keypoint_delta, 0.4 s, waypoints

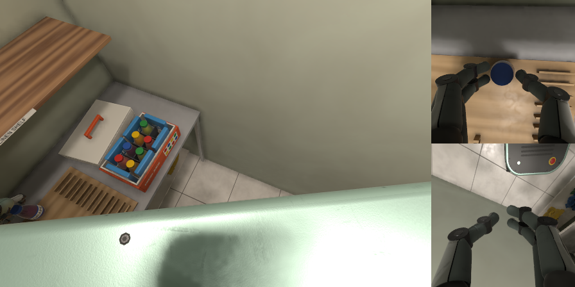R 225 832 93, -2 99 15, -99 0 -10, 12, tips 0 -15 146, 12 14 147, -12 14 147. L -781 760 88, -41 90 15, 42 3 91, 40, tips 0 28 145, 12 -28 146, -12 -29 146. Base. Camera 1668, 0 90 44, 100 0 0

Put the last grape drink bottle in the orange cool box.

R500500500504500501495500500t500500500i500500500m500500500 L501505500501500504497500496t500502501i500499500m500499500 B500500500
